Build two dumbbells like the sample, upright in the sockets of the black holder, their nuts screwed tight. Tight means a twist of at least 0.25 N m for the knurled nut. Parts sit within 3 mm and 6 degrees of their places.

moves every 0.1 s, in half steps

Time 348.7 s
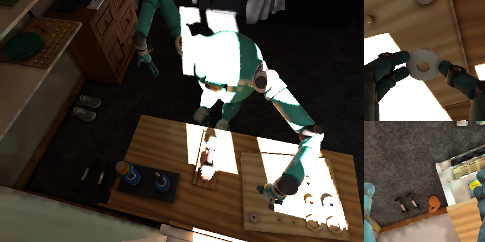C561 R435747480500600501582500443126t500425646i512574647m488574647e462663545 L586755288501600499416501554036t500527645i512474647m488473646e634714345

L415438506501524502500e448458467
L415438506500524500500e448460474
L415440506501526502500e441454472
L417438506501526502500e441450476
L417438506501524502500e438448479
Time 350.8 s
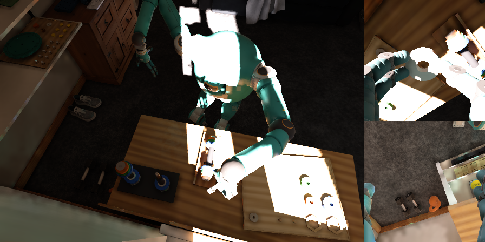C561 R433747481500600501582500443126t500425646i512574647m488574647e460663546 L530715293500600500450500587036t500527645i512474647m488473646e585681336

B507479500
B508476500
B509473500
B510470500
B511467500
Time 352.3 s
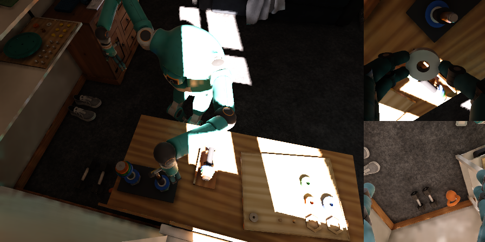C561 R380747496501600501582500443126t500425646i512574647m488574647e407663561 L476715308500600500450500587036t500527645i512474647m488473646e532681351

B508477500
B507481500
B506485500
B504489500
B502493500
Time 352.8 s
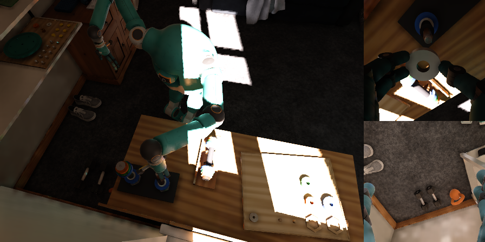C561 R369747499501600501582500443126t500425646i512574647m488574647e397663564 L466715311500600500450500587036t500527645i512474647m488473646e522681354

hold
Lt500486496i500513496m500512497
hold
hold
hold
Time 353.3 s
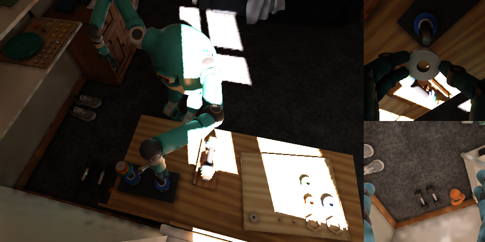C561 R369747499500600501582500443126t500425646i512574647m488574647e397663564 L466715311500600500450500587036t500527645i512474646m488473646e522681354

L483502495
L469506490499500498500
L471514489
L480520492
L492524496
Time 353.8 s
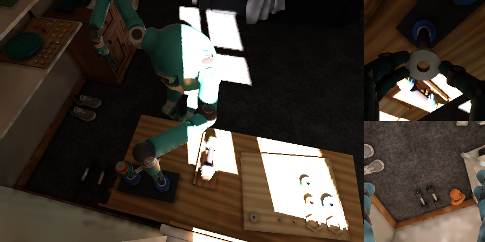C561 R369747499500600501582500443126t500425646i512574647m488574647e396663564 L460718309501600500450500587036t500527645i512474646m488473646e514682355

L499524498
L500526500
L500528500
L500534500
L500542500
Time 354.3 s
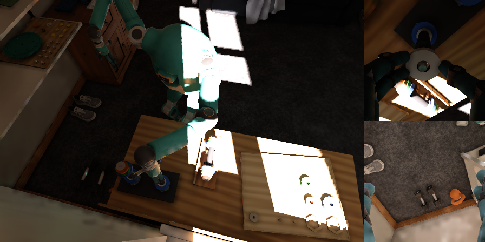C561 R369747499500600501582500443126t500425646i512574647m488574647e396663564 L460726309501600500450500587036t500527645i512474646m488473646e516686354

L500558500
L500566500
L500554500
L501532502
L501514502
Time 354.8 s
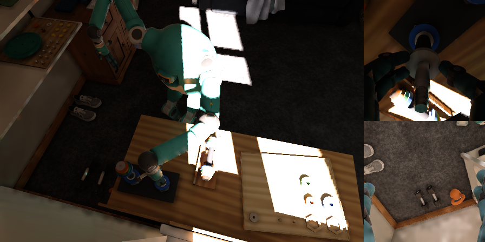C561 R369747499500600501582500443126t500425646i512574647m488574647e396663564 L460739309501600500450500587036t500527645i512474646m488473646e519693353

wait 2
Lt500493499i500506499m500506499
Lt500501500i500500501m500501500
Lt500501500i500499500m500498500
Lt500502500i500497500m500497500
Lt500503500i500496500m500496500
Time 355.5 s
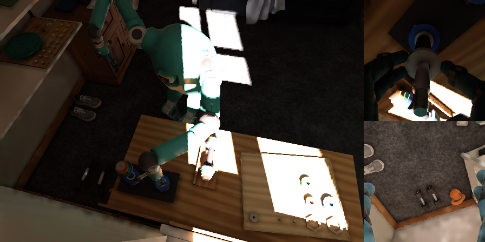C561 R369747499500600501582500443126t500425646i512574647m488574647e396663564 L460740309501600500450500587041t500529645i512471647m488471647e519693353

Lt500508500i500492500m500493500
Lt500516500i500485500m500485500
Lt500521500i500479500m500480500
hold
hold
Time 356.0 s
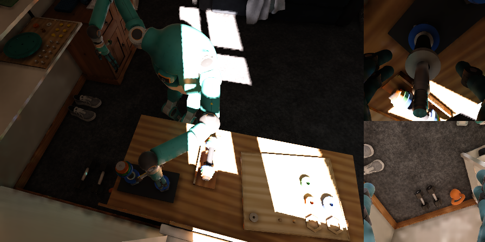C561 R369747499500600501582500443126t500425646i512574647m488574647e396663564 L460740309501600500450500587084t500551646i512450647m488450647e519693353

hold
hold
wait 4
L508498506
L526492514e535488498
L549486519
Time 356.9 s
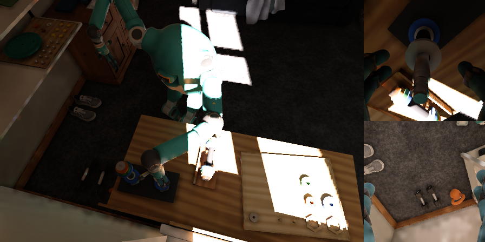C561 R369747499500600501582500443126t500425646i512574647m488574647e396663564 L463739311501600500450501587087t500553646i512448647m488449647e523692352

L569478522500502500500
L585484513499504498500
L595496492497508497500
L600512476496514495500
L596522464495518493500
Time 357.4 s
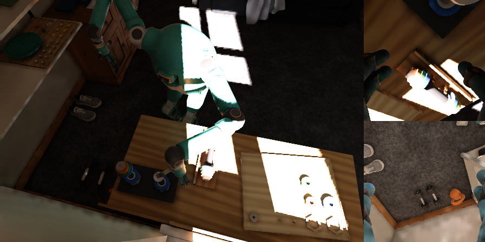C561 R369747499501600500582500443126t500425646i512574647m488574647e396663564 L488738310503600496458505591087t500553646i512448647m488449647e544690355

L592528459494520489500
L591530458494520489500e546496516
L592530459494520489500
L593532463494520489500
L594534467496520489500
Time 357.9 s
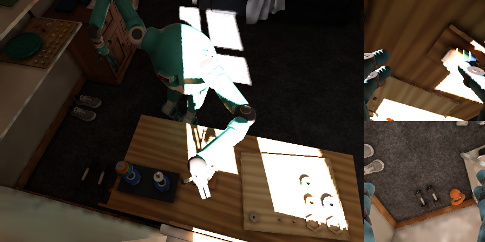C561 R369747499500600501582500443126t500425646i512574647m488574647e396663564 L514747299512599490477513596087t500553646i512448647m488449647e557690359

L596532471495520487500
L597532475495520487500
L598532478497520486500
L598532483498520488500
L597532487498520488500
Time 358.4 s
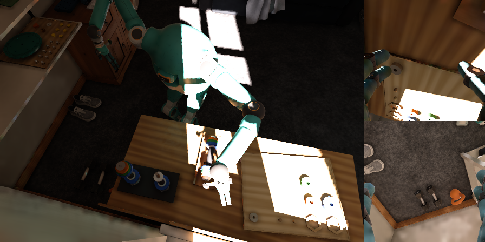C561 R369747499500600501582500443126t500425646i512574647m488574647e396663564 L541755293521596484498517599087t500553646i512448647m488449647e567691364

L600532490499520485500
L600532495501520485500
L599532499501518485500
L599532504501518485500
L600532507503518484500
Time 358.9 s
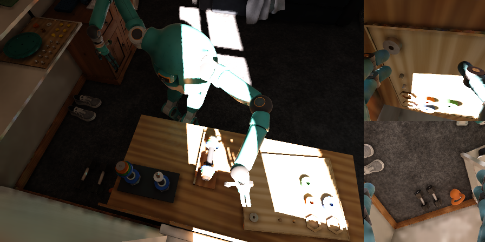C561 R369747499500600501582500443126t500425646i512574647m488574647e396663564 L569764292532593480518515597087t500553646i512448647m488449647e576689370

L599532510503518484500
L598532513504518486500
L599530516504516486500
L600530518504514488500
L598530519505510490500
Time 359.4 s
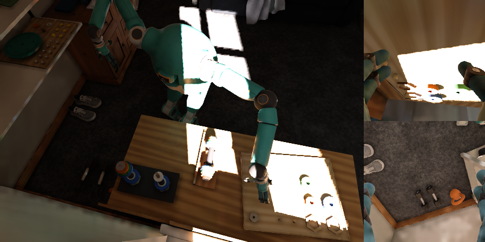C561 R369747499500600500582500443126t500425646i512574647m488574647e396663564 L596773296540589478534507594087t500553646i512448647m488449647e581688375

L586526515502506493500
L563520512
L539512508
L516504503
hold
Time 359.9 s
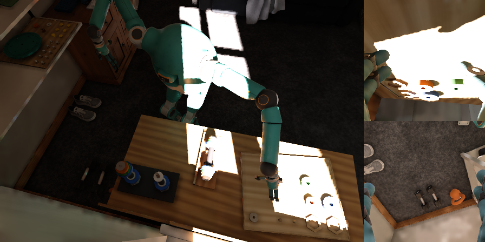C561 R369747499500600501582500443126t500425646i512574647m488574647e396663564 L608776298542588478536507593087t500553646i512448647m488449647e583688376

hold
B500501500
B498505500
B496509500
B495514500
B494518500
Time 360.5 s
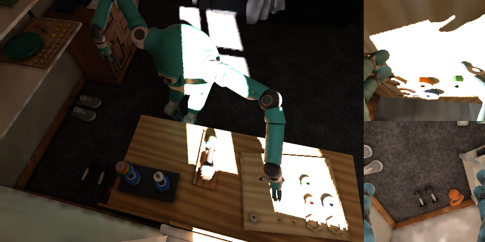C561 R374747498501600500582500443126t500425646i512574647m488574647e400663563 L613776297542588478536507593087t500553646i512448647m488449647e587688375

L500502500502502499500 B492522500
B491526500
L502500499500500500500 B490529500
B489531500
B487533499
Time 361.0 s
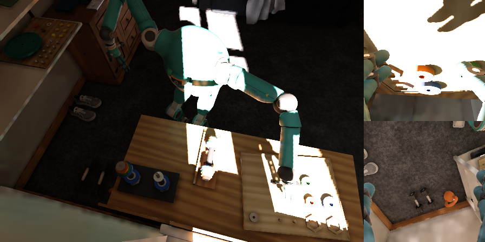C561 R388747494501600501582500443126t500425646i512574647m488574647e415663559 L627776293542588478536506593087t500553646i512448647m488449647e601688371

B487536499
B487537500
B487537500
B486537500
B487536500
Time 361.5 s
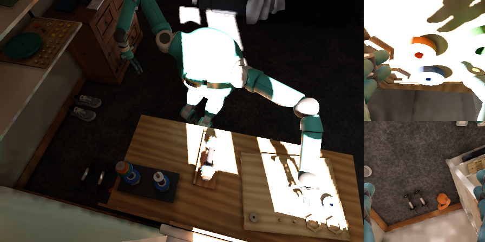C561 R410747488500600501582500442126t500425646i512574647m488574647e436663553 L649776287542588478536506593087t500553646i512448647m488449647e622688365

B487535500
B488533500
B489531500
L498500501 B490528500
B491525499
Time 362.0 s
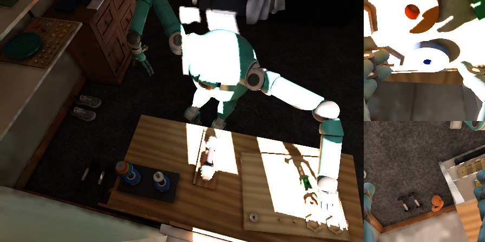C561 R428747483500600501582500442126t500425646i512574647m488574647e454663548 L667776282542588478536506593087t500553646i512448647m488449647e640688360

B492521499
B494517500
B496512500
B497507500
hold
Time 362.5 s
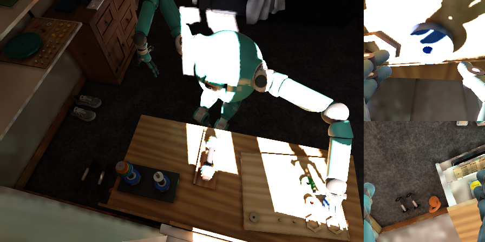C561 R435747481500600501582500442126t500425646i512574647m488574647e463663546 L674777280542588478537506593087t500553646i512448647m488449647e648688358

hold
hold
hold
hold
hold
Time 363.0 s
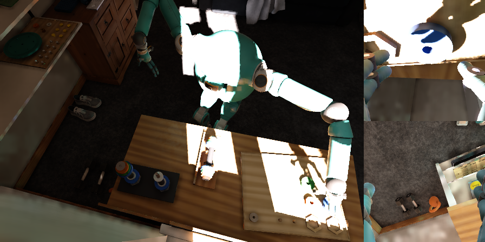C561 R435747482500600501582500442126t500425646i512574647m488574647e463663546 L674776280542588478537506593087t500553646i512448647m488449647e648688358

hold
L503510501
L507520502
L511532500
L512538498
L507536495
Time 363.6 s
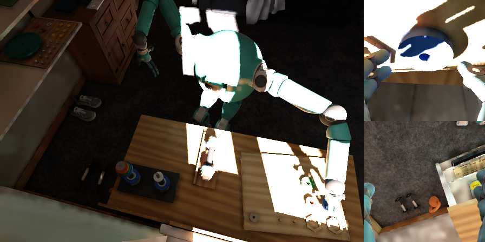C561 R435747482500600501582500442126t500425646i512574647m488574647e463663546 L676783280542588478537506593087t500553646i512448647m488449647e648692356

L505524496
L502512499
hold
hold
Lt500493500i500504500m500504500
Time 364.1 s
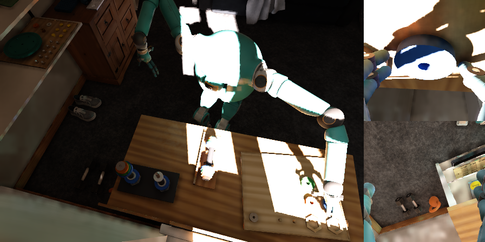C561 R435747482500600501582500442126t500425646i512574647m488574647e463663546 L676786280542588478537506593087t500553646i512448647m488449647e647695355

Lt500486500i500511500m500512500
Li500511500m500512500
Lt500493500i500511500m500511500
Lt500502500i500501500m500501500
Lt500491499i500507499m500507499
Lt500480497i500514498m500514498
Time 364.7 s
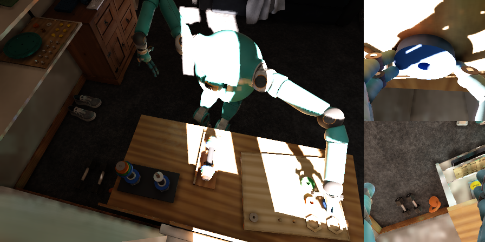C561 R435747482500600501582500442126t500425646i512574647m488574647e463663546 L676786280542588478537506593068t500544646i512458647m488459647e647695355

Lt500478496i500515498m500516498
Lt500472494i500523496m500519497
hold
Li500524496
hold
Li500523496
hold
L500498500
L497480499
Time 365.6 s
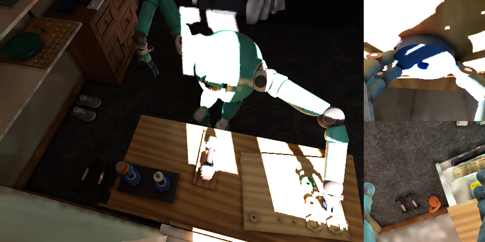C561 R435747482500600501582500442126t500425646i512574647m488574647e463663546 L676786280542588477536506593063t500542645i512459647m488463646e647694355

L491458499
L465438497500502500500
L435430497500504500500
L413436492500508500500
L404448493500512500500
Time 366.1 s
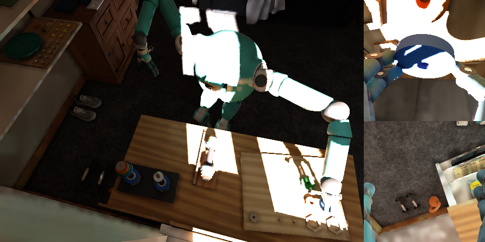C561 R435747482500600501582500442126t500425646i512574647m488574647e463663546 L666773279541588477539506592063t500541645i512459647m488463646e648686358

L398460493500518500500
L398462493500522500500
L395464496500524500500
L395464496498526501500
L395464496498526501500
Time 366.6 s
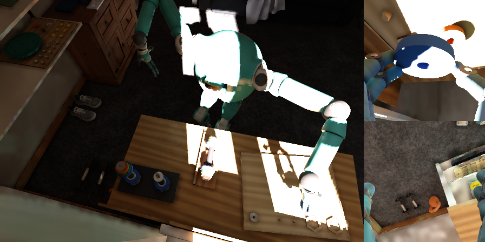C561 R435747482500600501582500442126t500425646i512574647m488574647e463663546 L635762277535588468558507581063t500541645i512459647m488463646e647684357

L397466498500526500500
L396466500500526500500
L396466500500526500500
L395466503500526500500
L398466504500526500500e470510474
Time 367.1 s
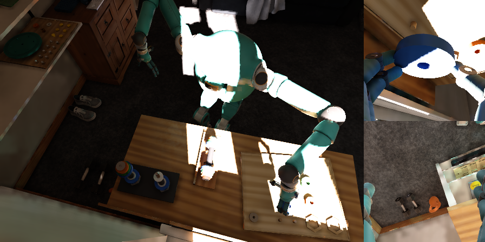C561 R435747482500600501582500442126t500425646i512574647m488574647e463663546 L607753277527588460576506565063t500541645i512459647m488463646e642688352

L396464505498526501500e468506475
L396464507498526501500
L397466508500526500500
L396464511500526500500
L396464513500526500500
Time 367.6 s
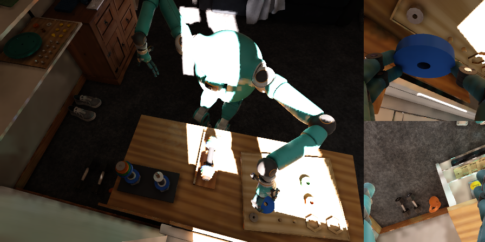C561 R435747481500600501582500442126t500425646i512574647m488574647e463663546 L578744278516587454590506544063t500541645i512459647m488463646e632691345

L397464515498526501500
L397466515498526501500
L398464517500526500500
L399464520500526500500
L400464522498526501500e441496482
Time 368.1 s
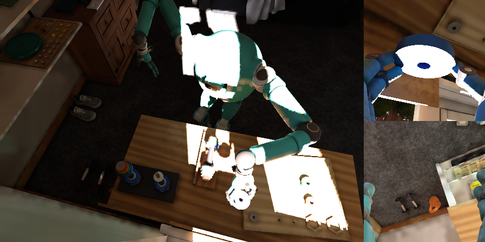C561 R435747481500600501582500442126t500425646i512574647m488574647e463663546 L550736282505587451598506520063t500541645i512459647m488463646e616694338

L400466522498526501500e433494483
L400466524500526500500e434494487
L399466527500526500500
L400464529498526501500
L402464530498526501500
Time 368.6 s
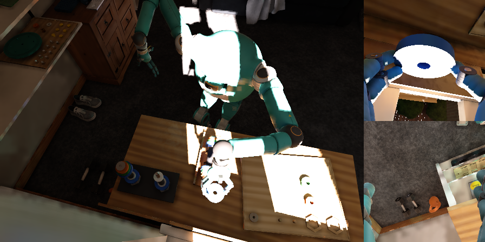C561 R435747481500600501582500442126t500425646i512574647m488574647e463663546 L522727289493587451600506496063t500541645i512459647m488463646e597692334

L400464531500526500500
L402464530500526500500
L403466532498526501500
L404464534499526503500e426480513
L402464536498524501500e426478519
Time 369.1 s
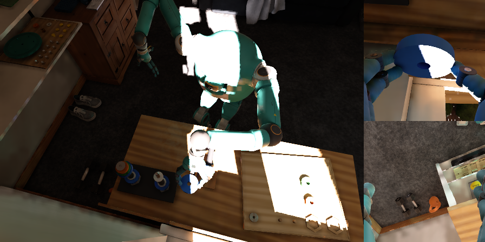C561 R435747481500600501582500442126t500425646i512574647m488574647e463663546 L495718297481587454596506472063t500541645i512459647m488463646e576689336

L402464536498522501500e417480525
L402468536500518500500e414480532
L404464536500512500500e413474543
L409466536498510501500e409472549
L426472530e427478547
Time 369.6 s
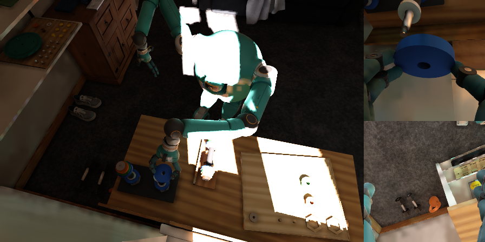C561 R435747481500600501582500442126t500425646i512574647m488574647e463663546 L468709307474587457590506457063t500541645i512459647m488463646e552683346

L450482520e447484537
L475488509
hold
hold
hold
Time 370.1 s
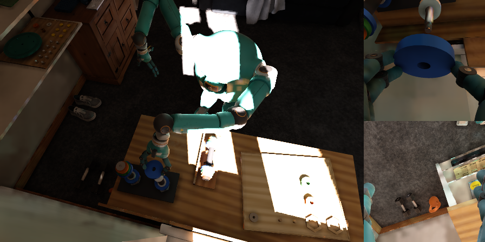C561 R435747481500600501582500442126t500425646i512574647m488574647e463663546 L461707309474586457590506457063t500541645i512459647m488463646e545681352

L501520502501500502500
L503542503499500503500
L504552501499500503500
L504542501
L501534502
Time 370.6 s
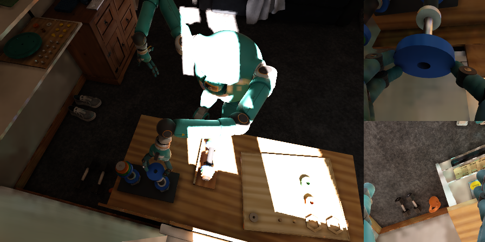C561 R435747481501600501582500442126t500425646i512574647m488574647e463663546 L461717309472586457590507457063t500541645i512459647m488463646e548687348

L501526502
L501528502
L502536499
L500548500
L501556502
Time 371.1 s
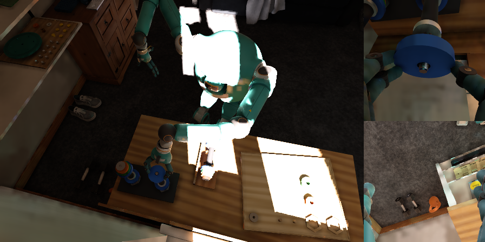C561 R435747482500600501582500442126t500425646i512574647m488574647e463663546 L461728309472586457590507457063t500541645i512459647m488463646e549693346

L501548502
L501532502e509512497
L501514504
hold
hold
